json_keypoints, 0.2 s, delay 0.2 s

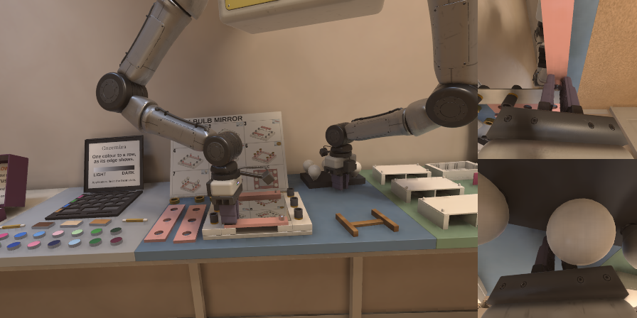R 329 -50 17, 1 1 -100, 77 -64 1, 14. L -58 179 55, 0 -1 -100, -98 -17 0, 14. Base. Camera -643 -123 361, 88 40 -24, 40 -92 -8
{"right": {"points": [327.1, -50.3, 137.3, 315.5, -38.7, 17.2, 341.6, -60.3, 17.4]}, "left": {"points": [-57.8, 180.4, 174.8, -74.3, 176.5, 54.9, -41.3, 182.3, 54.8]}, "base": [0.0, 0.0, 0.000]}

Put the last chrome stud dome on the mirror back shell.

{"right": {"points": [325.8, -47.9, 155.3, 318.1, -41.8, 35.3, 333.5, -54.6, 35.3]}, "left": {"points": [-57.7, 180.5, 174.2, -67.8, 177.8, 54.3, -48.1, 181.3, 54.2]}, "base": [0.0, -0.1, 0.000]}
